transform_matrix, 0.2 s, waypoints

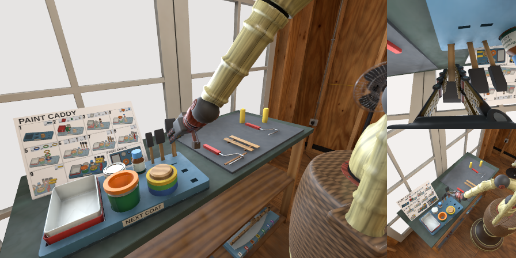R 524 423 969, 75 26 -61, -27 96 7, 19. Base. Camera -153 516 1278, 89 -24 -38, -27 -96 -4
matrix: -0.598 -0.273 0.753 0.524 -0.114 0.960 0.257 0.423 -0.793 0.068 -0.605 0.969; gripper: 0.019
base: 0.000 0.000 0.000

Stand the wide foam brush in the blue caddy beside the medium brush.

matrix: -0.551 -0.274 0.788 0.519 -0.115 0.961 0.253 0.423 -0.826 0.049 -0.561 0.969; gripper: 0.000
